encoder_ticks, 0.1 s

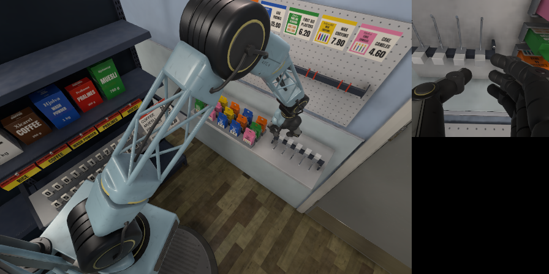R joints 32 41 0 98 11 22 -110, 734 -410 109, 32 -12 -94, 37 93 1, 29, tips 0 -27 176, 30 25 178, 0 25 178, -30 25 178. Torso joints 543. Base. Camera 44 -285 835, 57 24 -78, 35 -94 -4
2417,2515,2044,3159,2175,2301,793,29,0,-27,176,30,25,178,0,25,178,-30,25,178,543,0,0,2048

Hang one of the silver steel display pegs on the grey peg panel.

2416,2523,2045,3154,2175,2297,795,30,0,-28,176,30,25,178,0,25,178,-30,25,178,543,0,0,2048
